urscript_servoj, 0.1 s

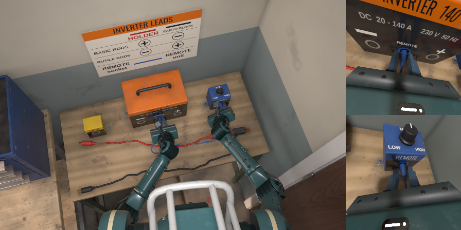R joints 34 18 -47 74 -8 -56 -156, 636 -174 63, 76 -15 -63, 22 -85 47, 24. L joints 16 2 -34 85 -33 -61 -123, 567 106 65, 79 20 -57, 24 -97 0, 24. Torso joints 488. Base. Camera 31 51 1464, 38 0 -93, 0 -100 0
servoj([0.5887, 0.3065, -0.8222, 1.2858, -0.1364, -0.9846, -2.7211]) # right
rq_move(198) # right
servoj([0.2718, 0.0299, -0.5854, 1.4762, -0.5837, -1.0647, -2.1553]) # left
rq_move(199) # left
set_torso([0.488])
set_base([0.000, 0.000, 0.0000])

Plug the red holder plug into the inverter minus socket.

servoj([0.5725, 0.3137, -0.8161, 1.3392, -0.1508, -1.0250, -2.7020]) # right
rq_move(138) # right
servoj([0.2639, 0.0222, -0.5864, 1.5083, -0.5953, -1.1026, -2.1580]) # left
rq_move(139) # left
set_base([0.000, 0.000, 0.0001])
